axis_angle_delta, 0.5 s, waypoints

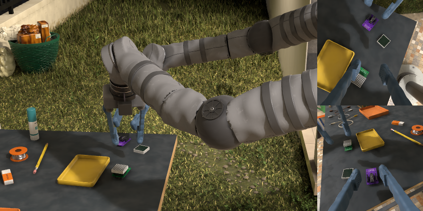R 688 -252 856, 22 83 -52, 97 -26 0, 42. L 642 -92 886, 9 -33 -94, -97 -26 0, 44. Camera 318 1088 1461, 18 -91 -37, -98 -19 -3

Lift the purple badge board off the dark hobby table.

right position: 0.2 0.8 -3.1; rotation: -0.80 -0.05 -0.60 0.1; gripper: 3.8
left position: -0.1 0.1 0.0
